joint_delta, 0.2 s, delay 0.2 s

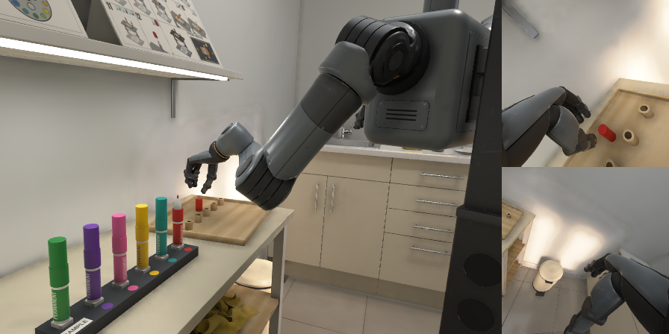R joints 48 147 -78 130 -49 21 159, 380 -424 282, 0 -1 -100, 100 -1 0, 96, tips 17 -13 122, 29 106 123, 6 107 125, -18 107 121. L joints 22 28 -39 96 -8 -67 58, 640 160 90, 21 10 -97, -97 -13 -23, 31, tips 17 -24 123, 26 -71 125, 6 -70 124, -13 -40 66. Torso joints 686. Base. Camera -231 814 358, 69 -70 -18, -71 -71 4

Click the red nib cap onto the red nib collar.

R501499499499501501499500 L517478492466489502510500t500500500i500500500m500500500r500500499 B500500500
